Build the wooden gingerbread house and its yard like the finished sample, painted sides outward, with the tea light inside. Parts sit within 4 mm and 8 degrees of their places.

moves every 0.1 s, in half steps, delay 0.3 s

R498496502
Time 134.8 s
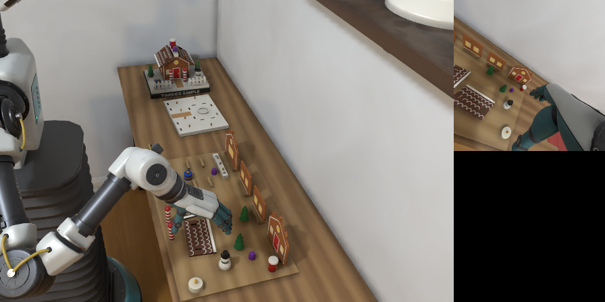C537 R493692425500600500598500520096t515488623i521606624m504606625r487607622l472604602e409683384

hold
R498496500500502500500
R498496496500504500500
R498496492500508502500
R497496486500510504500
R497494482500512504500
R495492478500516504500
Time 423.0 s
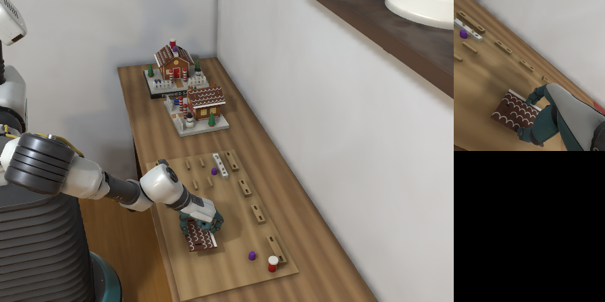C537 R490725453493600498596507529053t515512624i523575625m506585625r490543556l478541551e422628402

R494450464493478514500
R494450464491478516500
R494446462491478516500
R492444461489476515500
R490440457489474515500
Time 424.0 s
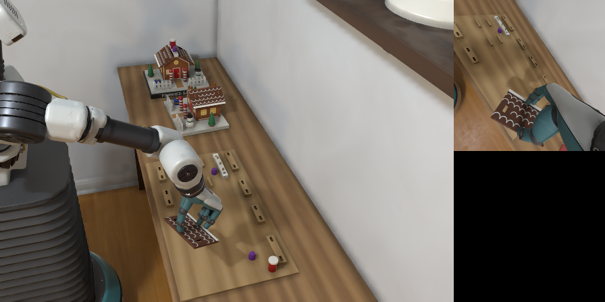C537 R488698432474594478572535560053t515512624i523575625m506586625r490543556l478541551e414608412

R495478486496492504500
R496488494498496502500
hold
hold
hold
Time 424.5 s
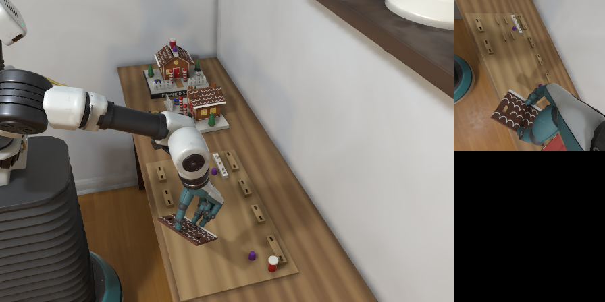C537 R487689425471590468560543568053t515512624i523575625m506586625r490543556l478541551e414605415

hold
hold
R496498500
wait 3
B501502502
B504506510
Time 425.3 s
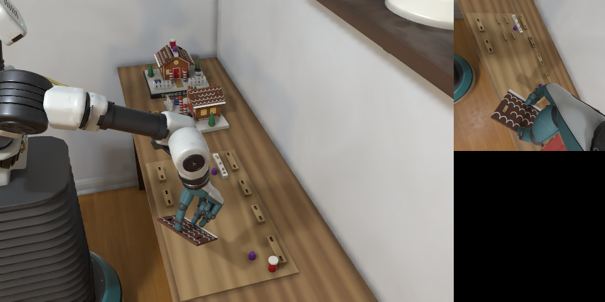C537 R487690425471590468560544567053t515512624i523575625m506586625r490543556l478541551e414605415

B508513521
B511521532
B515528542
B519534551
B522540560
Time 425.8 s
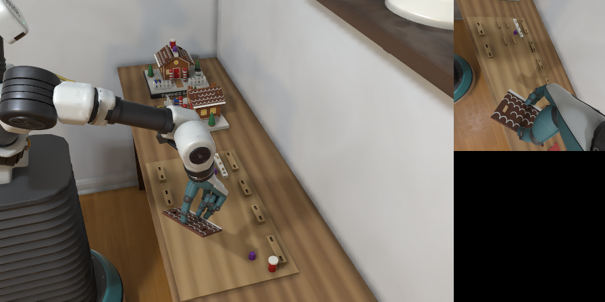C537 R492690438473590466556543571053t515512624i523575625m506586625r490543556l478541551e420605426

B523545567
B524549573
B526552577
B527553580
R496496500 B527554582
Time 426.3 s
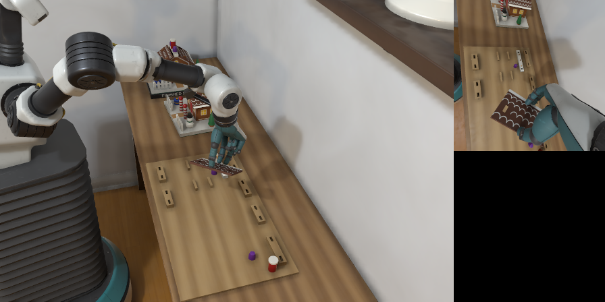C537 R503690490480590461541544580053t515512624i523575625m506586625r490543556l478541551e433605458

B527555582
B527553579
B526550576
B524548572
B522544566
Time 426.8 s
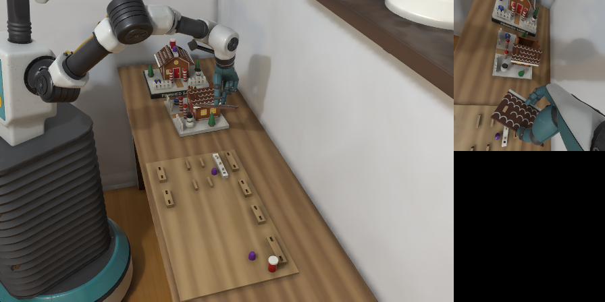C537 R500690570492590457516544588053t515512624i523575625m506586625r490543556l478541551e443605518

B520539558
B518532549
B515526540
B511519529
B506512519
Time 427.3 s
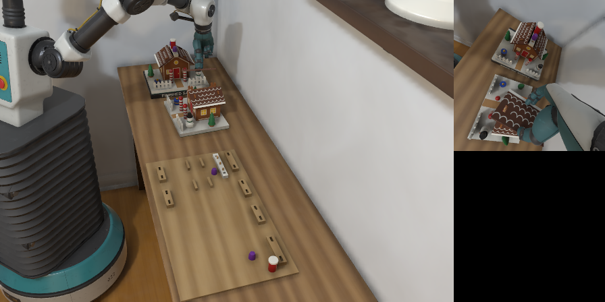C537 R478689636504590456492544590053t515512624i523575625m506586625r490543556l478541551e435605576

hold
hold
hold
hold
hold
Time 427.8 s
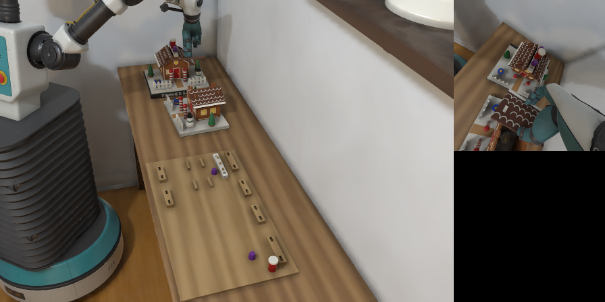C537 R470689650506590457487544589053t515512624i523575625m506586625r490543556l478541551e431605588

hold
hold
hold
R502504492498496500500
R509512488496492498500
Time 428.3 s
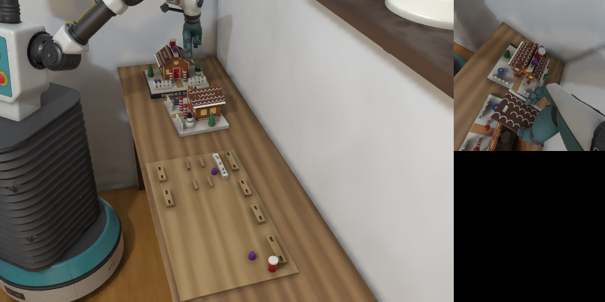C537 R471690650506590457487544589053t515512624i523575625m506586625r490543556l478541551e431605589

R517526479490488497500
R524538471488482497500
R528552466486478495500
R530558464486478495500
R524554467488484495500
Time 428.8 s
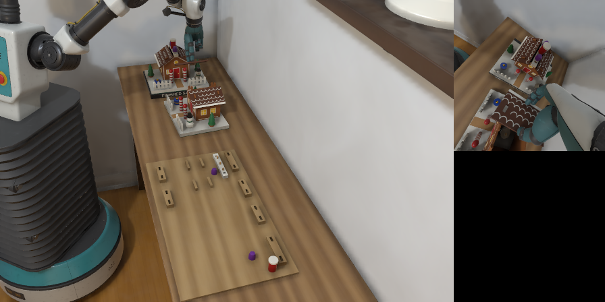C537 R474693647510588453482548586053t515512624i523575625m506586625r490543556l478541551e433607589

R515546475490488497500
R507534482
R503522488
R500510492
R498504494
